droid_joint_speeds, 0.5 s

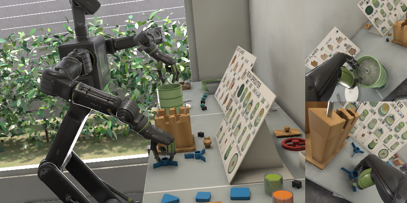R joints 92 96 -115 84 111 -32 -28, 387 -601 21, 1 1 -100, 100 3 1, 14, tips 15 25 125, 15 64 127, 6 44 74, -10 40 66, -22 39 60. L joints 95 6 -85 108 60 -94 89, 408 -99 196, -1 1 -100, -98 21 1, 33, tips 15 -22 125, 24 -71 126, 6 -71 125, -10 -40 61, -21 -39 56. Torso joints 444. Base. Camera 487 -1898 583, -9 96 -26, 99 6 -13

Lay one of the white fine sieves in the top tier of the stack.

[0.06, 0.08, 0.18, 0.09, -0.16, -0.21, 0.09, 1.00, 0.003, 0.020, -0.008, 0.003, -0.018, -0.009, 0.002, 0.000, -0.011, 0.002, 0.000, -0.011, 0.002, 0.001, -0.006, -0.14, 0.87, 0.02, 0.64, -0.01, 0.35, -0.50, 0.67, 0.000, 0.000, 0.000, 0.000, 0.000, 0.000, 0.000, 0.000, 0.000, 0.000, 0.000, 0.004, -0.001, -0.001, 0.007, 0.007, 0.000, 0.000, 0.000]
